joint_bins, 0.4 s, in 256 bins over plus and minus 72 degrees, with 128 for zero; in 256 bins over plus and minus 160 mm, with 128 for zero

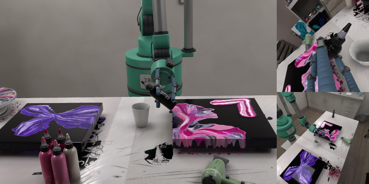R joints -10 5 48 112 8 -57 -4, 754 88 140, 95 4 -31, 5 -100 3, 60. Torso joints 156. Camera 1948 148 640, -92 -12 -37, -11 99 -6

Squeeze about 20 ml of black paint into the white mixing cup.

128 129 126 129 129 127 129 114 128
